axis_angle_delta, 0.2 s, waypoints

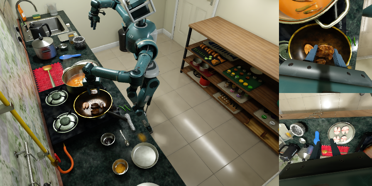R 384 -329 1207, 26 -9 -96, -41 89 -19, 30. L 459 361 1072, 1 -1 -100, -99 14 -1, 49. Base. Camera 384 1293 1992, -18 -67 -72, -97 26 0

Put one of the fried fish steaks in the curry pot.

right position: 0.0 0.0 0.0
left position: 0.8 -2.1 4.2; rotation: 0.08 0.16 0.98 0.5; gripper: 4.8
base: 0.0 0.0 0.0
